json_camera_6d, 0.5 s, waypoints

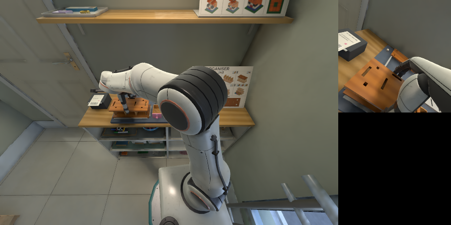R -268 -64 767, 1 65 76, -1 -76 65, 118, tips 22 -3 177, 34 136 178, 9 136 178, -14 61 79, -31 60 72. Base. Camera 655, 0 -64 -77
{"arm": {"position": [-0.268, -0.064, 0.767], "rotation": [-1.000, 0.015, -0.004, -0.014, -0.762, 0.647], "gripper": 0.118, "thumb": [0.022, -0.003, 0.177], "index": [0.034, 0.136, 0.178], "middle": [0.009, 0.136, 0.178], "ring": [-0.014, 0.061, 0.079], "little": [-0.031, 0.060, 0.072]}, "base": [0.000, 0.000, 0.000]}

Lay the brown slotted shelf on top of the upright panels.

{"arm": {"position": [-0.269, -0.056, 0.775], "rotation": [-1.000, 0.014, -0.002, -0.011, -0.762, 0.648], "gripper": 0.104, "thumb": [0.022, 0.004, 0.178], "index": [0.034, 0.131, 0.179], "middle": [0.009, 0.131, 0.178], "ring": [-0.014, 0.061, 0.079], "little": [-0.031, 0.060, 0.072]}, "base": [0.000, 0.000, 0.000]}
